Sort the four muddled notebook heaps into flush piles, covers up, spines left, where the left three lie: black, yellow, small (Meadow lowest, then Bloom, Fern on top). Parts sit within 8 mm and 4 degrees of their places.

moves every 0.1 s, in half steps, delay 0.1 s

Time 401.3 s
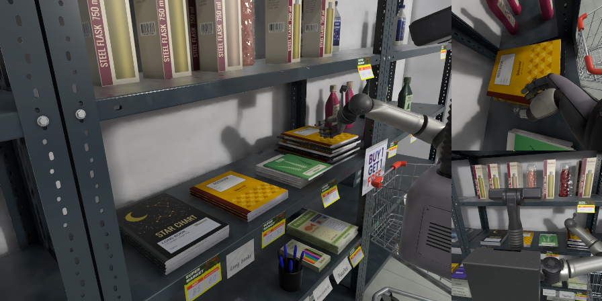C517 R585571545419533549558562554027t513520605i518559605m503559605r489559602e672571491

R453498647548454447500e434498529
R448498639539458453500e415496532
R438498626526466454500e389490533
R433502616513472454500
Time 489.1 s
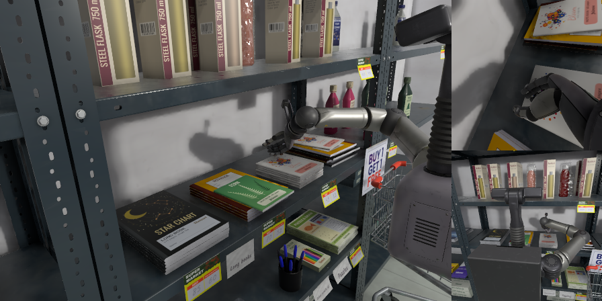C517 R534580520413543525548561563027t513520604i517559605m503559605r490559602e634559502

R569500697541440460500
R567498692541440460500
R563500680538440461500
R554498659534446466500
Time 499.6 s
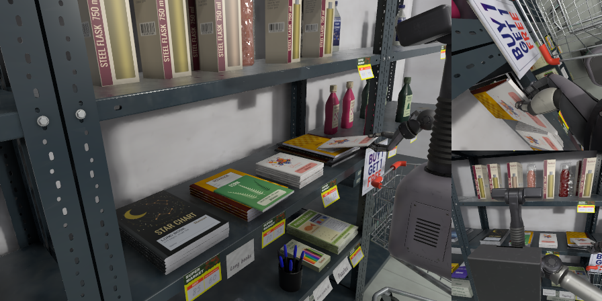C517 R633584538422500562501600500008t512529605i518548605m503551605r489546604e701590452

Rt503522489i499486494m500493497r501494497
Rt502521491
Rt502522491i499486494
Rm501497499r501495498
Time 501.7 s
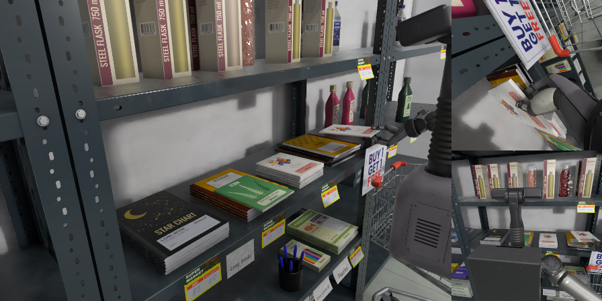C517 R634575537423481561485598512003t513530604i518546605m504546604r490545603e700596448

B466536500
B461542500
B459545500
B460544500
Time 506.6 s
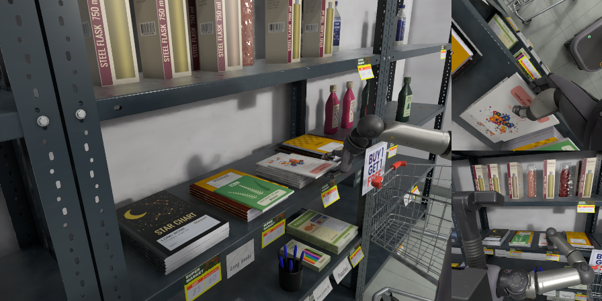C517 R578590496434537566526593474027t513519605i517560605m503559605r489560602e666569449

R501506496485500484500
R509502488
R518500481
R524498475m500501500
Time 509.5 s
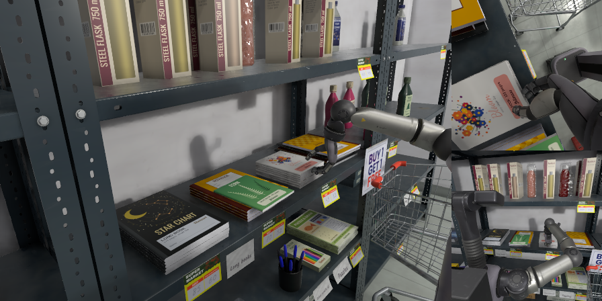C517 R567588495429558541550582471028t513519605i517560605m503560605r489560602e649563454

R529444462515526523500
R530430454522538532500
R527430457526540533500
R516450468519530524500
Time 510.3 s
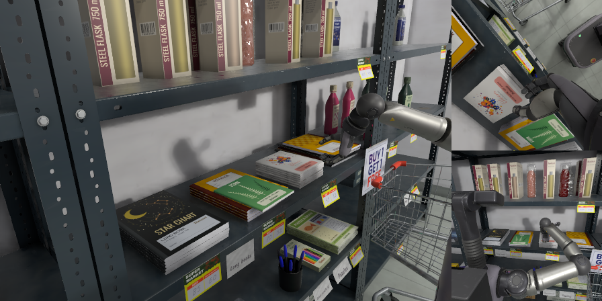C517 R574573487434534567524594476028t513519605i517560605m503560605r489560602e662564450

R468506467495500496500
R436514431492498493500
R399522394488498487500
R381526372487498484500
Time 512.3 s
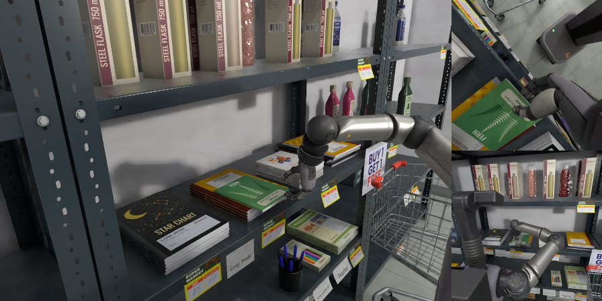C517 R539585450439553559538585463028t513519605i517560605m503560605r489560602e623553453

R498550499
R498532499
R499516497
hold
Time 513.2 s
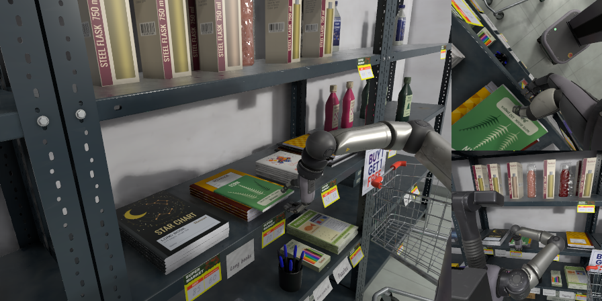C517 R539595451439553559538585463028t513519605i517560605m503560605r489560602e624556454

R473500522
R469500527
R472498524
R478496519501498503500
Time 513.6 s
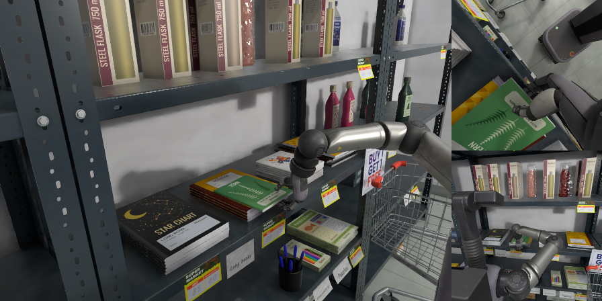C517 R535595454439553559538585463028t513519605i517559605m503560605r489560602e621556454

R489492507510498512500
R498486499522500526500
R507478492540502541500e541508509
R511472487549500552500
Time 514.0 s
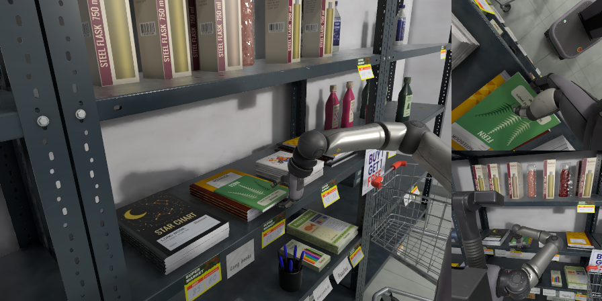C517 R532594457436546561533589468028t513519605i517559605m503560605r489560602e621556454

R512472485549500552500
R509474486539498544500t500505500i500497500m500495500r500496500
R505482491524500526500t500506500i500496500r500495500
R501490496512500513500t500506500m500494500r500495500
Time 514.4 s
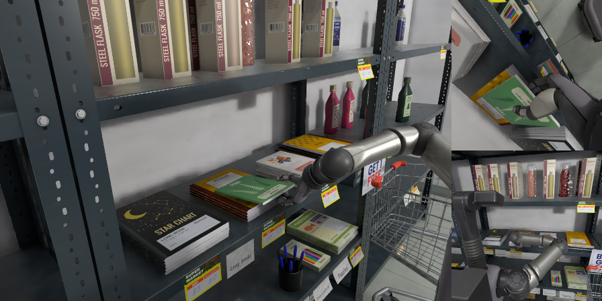C517 R534588455428505569503600496024t513521605i517558605m503558606r489558602e628558455

Rt500505499i500496500m500500499r500495500
R499500497t500505499i500496500r500495500
Rt500505500i500496500r500495500
Ri500495500m500501500r500501500
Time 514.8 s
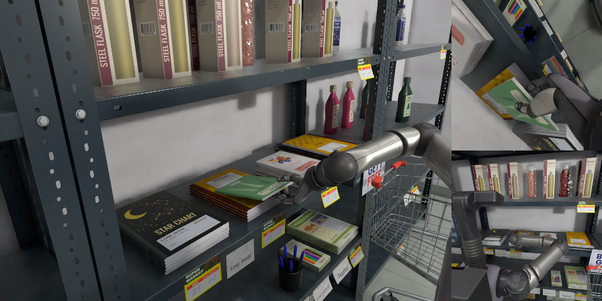C517 R534587455428500569500600499015t513528604i517554605m503557605r489553602e629559455

R499498497t500503500i500495500
Rt500504500i500499500
Rt499504500i500501500
Rt499504500
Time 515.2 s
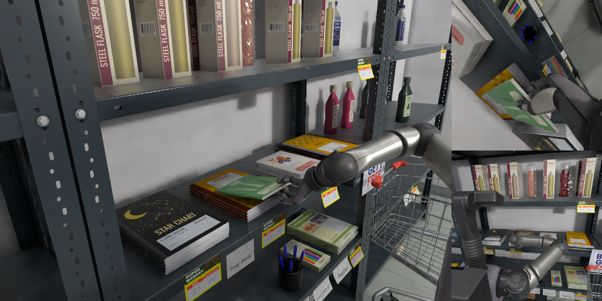C517 R534587455428501569500600499010t513532605i517551606m503557605r489554602e629559455

Rt500505500
Rt501507497i500493498m500498499r501498499
Rt502514493i500488496m500496499r501497499
Rt502519490i499484494m500494498
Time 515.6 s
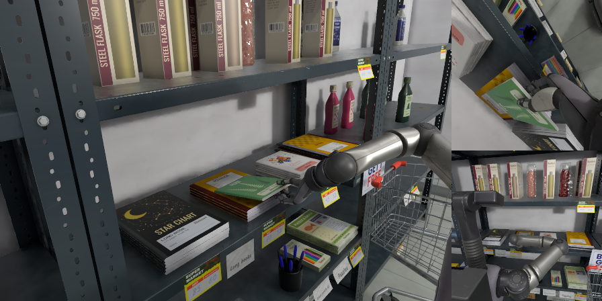C517 R534587455428501569500600499006t513536604i518553606m503556604r490554602e629559455

hold
Rr500497499
hold
hold
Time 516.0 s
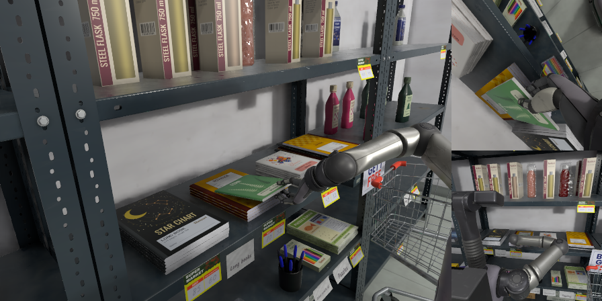C517 R534587455428501569500600499003t512537603i517552605m503553604r490553602e629559455

hold
R501494498502500501500
R501474496508500507500
R502452494514500514500
R502434494519500522500
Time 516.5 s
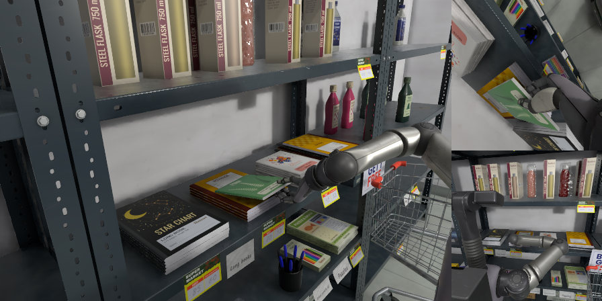C517 R534585455428498569498600502003t512537603i517552605m503553604r490553602e629558455

R502430494521500523500
R501446496516500519500
hold
hold
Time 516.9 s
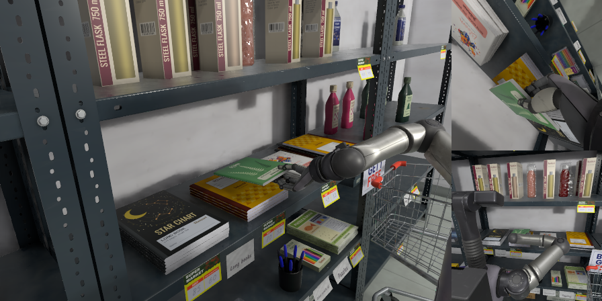C517 R535575455429482568487598512004t512536603i517552605m503553604r490553602e631556455

R501496498
R501498498502500501500
hold
hold
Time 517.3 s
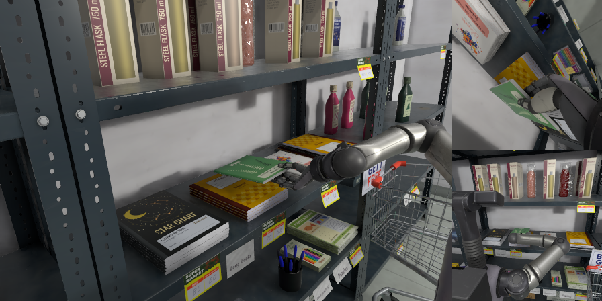C517 R535574455429481568486598513004t512536604i517552605m503553604r490553602e631556455

R515498529
R530498562
R550498594
R563498605
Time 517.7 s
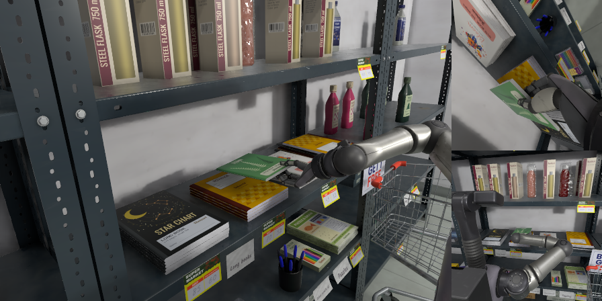C517 R538574461429481568486598513004t512536604i517552605m503553604r490553601e636557455

R572498598500502500500
R578498587
R585498577
R590498572
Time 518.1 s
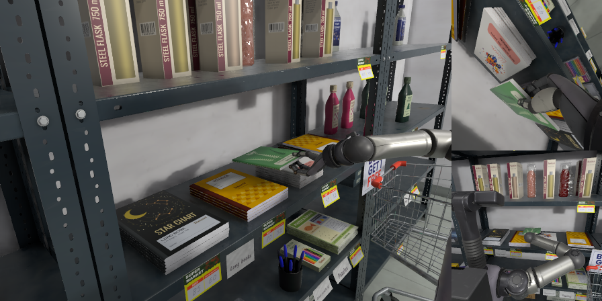C517 R549574476430481568487598513004t512536604i517552605m503553604r490553601e653563453

R604498569502502501500
R618498566t503517491
R617498552
R603500539500502500500
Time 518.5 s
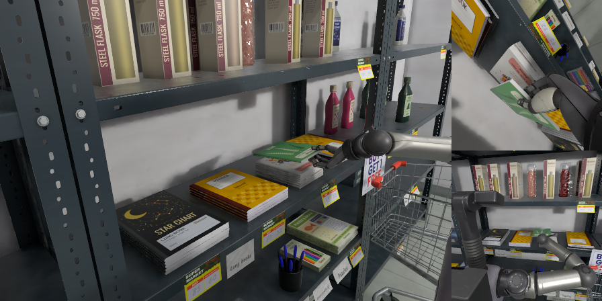C517 R569574490430481569487598513004t512536603i517551605m503553604r490553601e670571446

R563512521494502493500
R528528511486502486500
R503540503480500480500
R495542502478500479500t503518492i500487496
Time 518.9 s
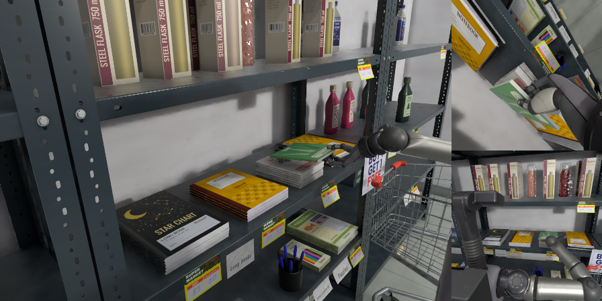C517 R580577494430488570491599509004t512535603i517551605m503553603r490553601e679577439

R496530500485500484500
R498514499491500490500t502514495i500490497m500499500r500499500
R498504499497500497500t501504499i500497499
Rt500499500i500500499m500501500r500501500
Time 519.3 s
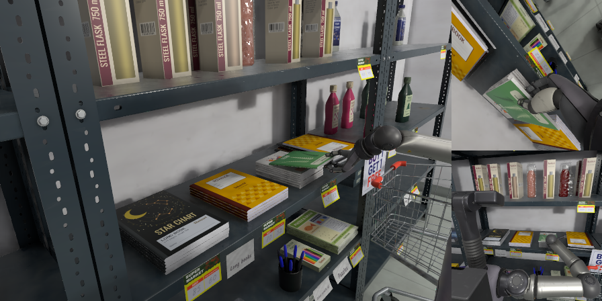C517 R580583494429500571500600500004t512536603i517551606m503553604r490553602e677575441

Rt500497500i500502500m500502500r500502500
Rt500496500i499503500m500504500r500504500
Rt500496500i499504500m500505500r500505500
Rt500488501i500507500m500507501r500506500
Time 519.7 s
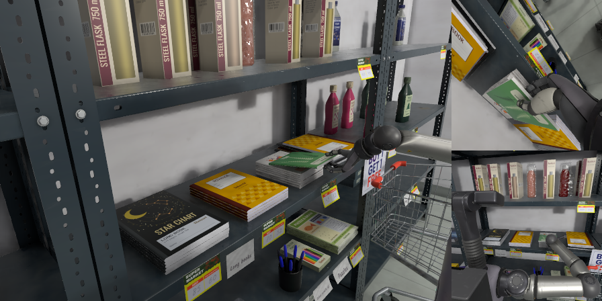C517 R580583494429501571500600499010t512532604i517555606m503556604r490555602e677575441

Ri501506499m500504501r500503500
Rt500491500i501505499m500500501
Rt500495500m500499501
Ri501499500
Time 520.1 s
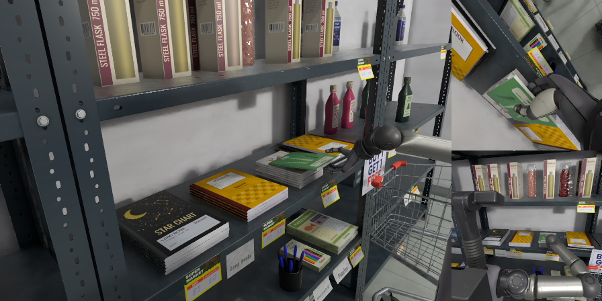C517 R580583494429501571500600499027t512522604i517562605m503560605r490560602e677575441

Ri500497501
hold
R498502499494500493500m501499500
R497506501487500484500i500499500
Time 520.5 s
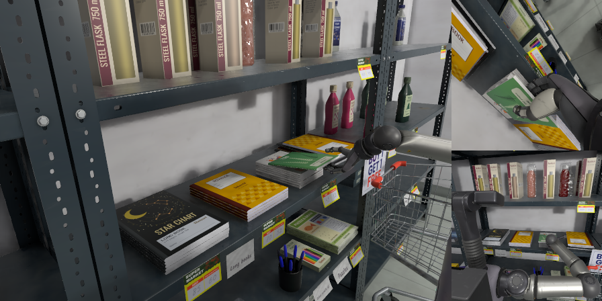C517 R580583494429501571500600499028t512520604i517560606m503560606r490560602e677575441

R494512504474500473500
R492518505465500463500
R489520507459500457500m500499499
R489520507457500456500e428462537
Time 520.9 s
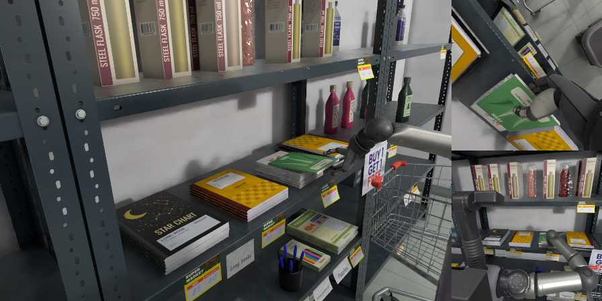C517 R579586495431523569516597484027t512520604i517560606m504560606r490560602e672571445

R490516505463500463500r500500501
R493512502472500472500m499500500
R500506496485500484500
R509502488
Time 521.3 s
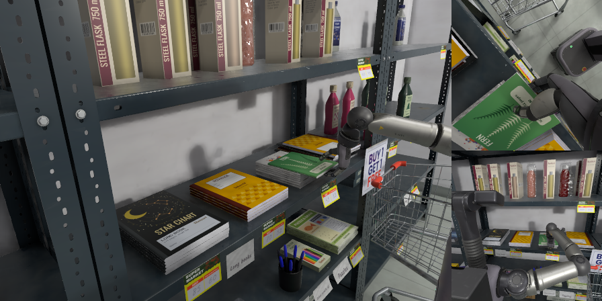C517 R578590496439551561536586464027t512520604i517560606m503559605r490560603e661565450

R518500481
R524498475r500500499
R525498473
R522498476
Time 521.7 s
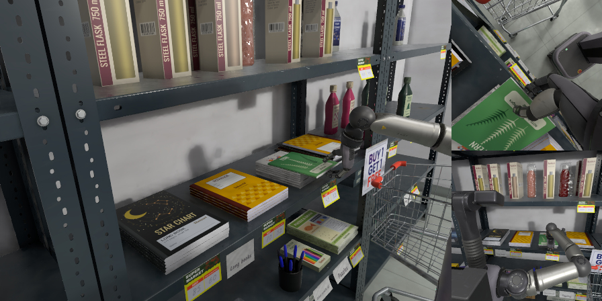C517 R581590493440553560537585463027t512520604i517560606m503559605r490560602e662566450

R515498484
hold
hold
hold
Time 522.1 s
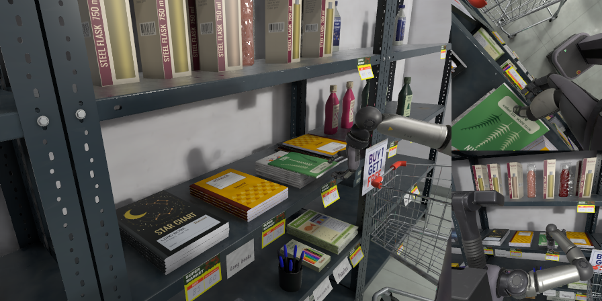C517 R584590491440553560537585463027t512520604i517560606m503559605r490560602e665567449

R496490477491484490500
R488480459484468481500
R467474458478458473500
R447474476479456471500
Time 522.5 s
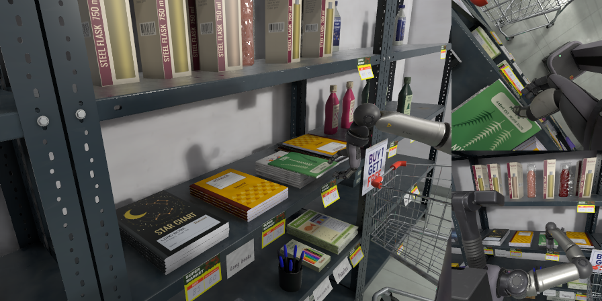C517 R583589488438558553544582462027t512520604i517560606m503559605r490560602e664566449

R442482502487468478500
R449490522
R458496533
R461498537500500500500
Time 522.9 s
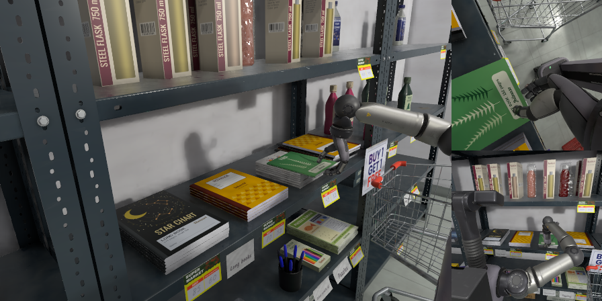C517 R574587486438571534562571466027t512520604i517560606m503559605r490560602e651559453

R461498535
R465500532
R471498526
R478498518
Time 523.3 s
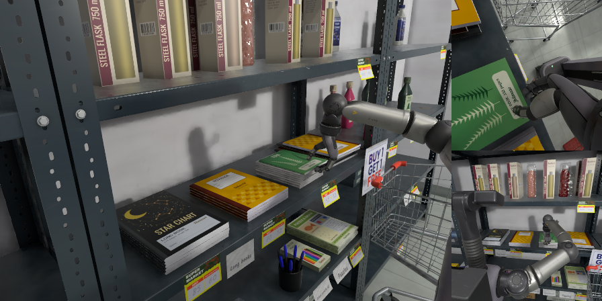C517 R567587493438571534562570466027t512520604i517560606m503559605r490560602e643557454

R488498508i500499499
R496498500
R505492493
R515484484503502503500
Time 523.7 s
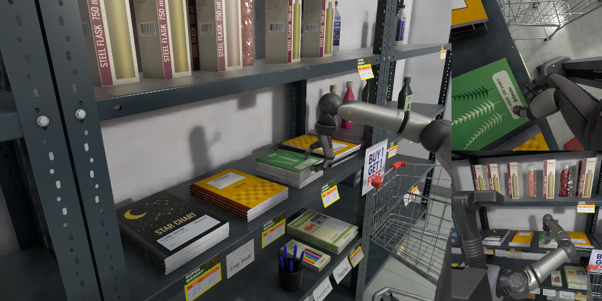C517 R565586495438571534562571466027t512520604i517559605m503559605r490560602e640557454

R527464474512514519500
R537444463525528537500i500500501
R543432459536540552500
R540432457542544554500
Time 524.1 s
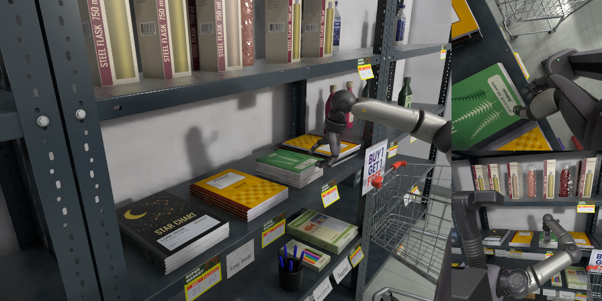C517 R570580491434559546549581467027t512520604i517559605m503559605r490560602e648557453

R525452469531532542500
hold
hold
hold
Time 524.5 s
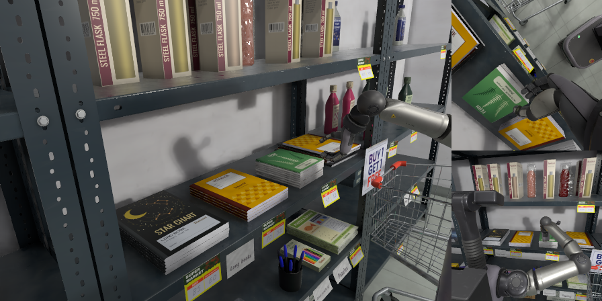C517 R574572487433534566524594476027t512520604i517559606m503559605r490560602e662561449

hold
B501499500
B503493500
B508481500
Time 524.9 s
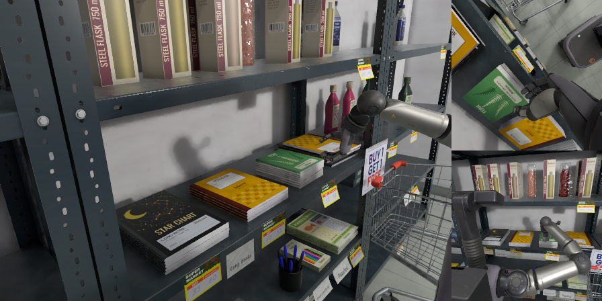C517 R574571487433534566524594476027t512520604i517559606m503559605r490560602e662561449

B514467500
B519455500
B522448500
B524444500
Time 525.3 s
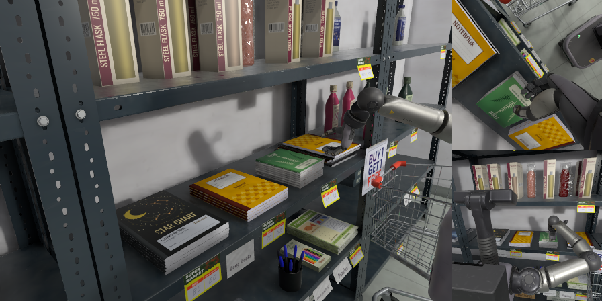C517 R580572502433534566524594476027t512520604i517559606m503559605r490560602e667561462

B524444499
R499498497 B523447499
B520455500
B515465500
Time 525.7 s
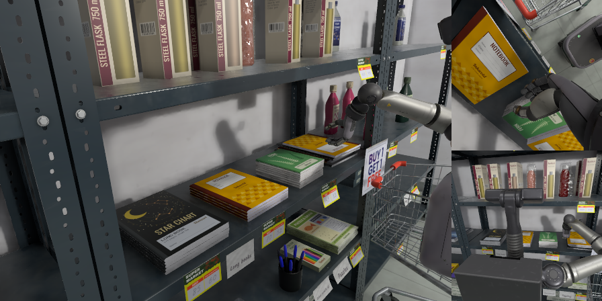C517 R589572524433534566524594475027t512520604i517559606m503559605r490560602e677561485

B509478500
hold
hold
hold
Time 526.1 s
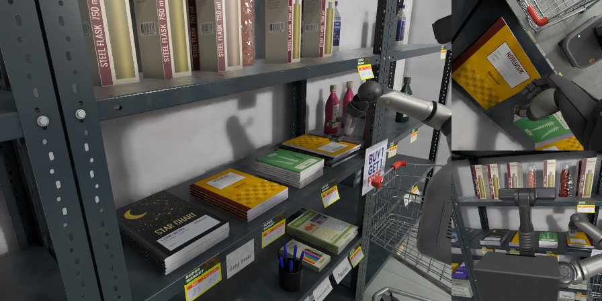C517 R593572534433534566524594475027t512520604i517559606m503559605r490560602e681561496

hold
hold
hold
hold
